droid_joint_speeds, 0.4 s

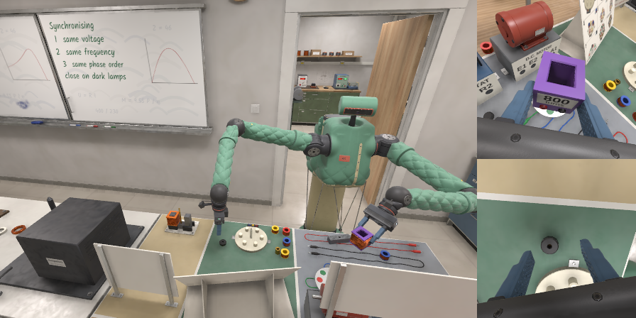R joints -21 110 1 87 -74 69 79, 655 -826 102, 0 -6 -100, -98 -18 1, 64. L joints 82 20 -74 99 -114 54 22, 830 -212 247, 42 -68 -61, -85 -53 0, 56. Torso joints 619. Base. Camera 1537 -684 933, -89 -4 -45, -4 100 -1

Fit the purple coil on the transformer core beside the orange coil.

[-0.41, 0.02, 0.19, -0.05, 0.13, -0.20, -0.05, 0.42, 0.13, -0.18, -0.07, 0.02, -0.57, 0.40, 0.91, 0.58, 0.001, 0.000, 0.000, 0.000]
